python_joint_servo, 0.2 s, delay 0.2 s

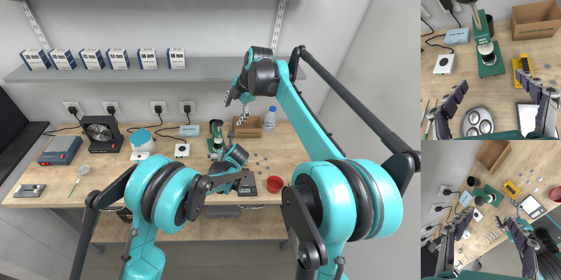R joints -3 26 91 9 72 62, 689 -101 317, 29 17 -94, -82 -47 -34, 80. L joints -30 40 138 -31 58 49, 677 -69 93, 67 11 -73, 17 -99 0, 106. Torso joints 183. Camera 56 -3 812, 70 -1 -71, -2 -100 0
right.servo_j([-0.059, 0.453, 1.596, 0.161, 1.259, 1.086])
right.gripper.move(0.080)
left.servo_j([-0.528, 0.692, 2.402, -0.543, 1.015, 0.859])
left.gripper.move(0.106)
torso.move(0.183)

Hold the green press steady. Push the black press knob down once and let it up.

right.servo_j([-0.060, 0.453, 1.596, 0.160, 1.258, 1.088])
left.servo_j([-0.539, 0.668, 2.401, -0.549, 1.022, 0.869])
